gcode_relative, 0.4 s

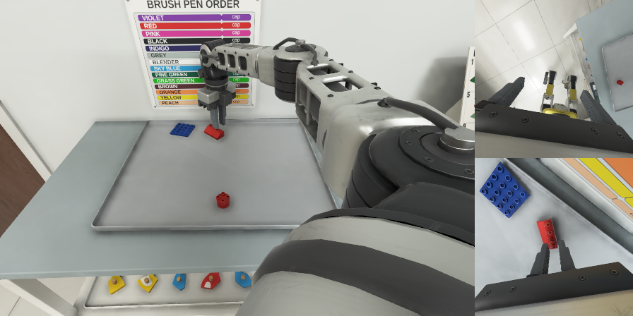R 516 -538 51, 0 0 -100, -10 -100 0, 19. L 375 153 387, 0 0 -100, 0 -100 0, 110. Base. Head -53 41. Camera 91 -68 445, 46 -61 -65, -80 -60 0

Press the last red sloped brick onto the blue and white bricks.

T1 G91 G1 X0.3 Y1.4 Z-13.1
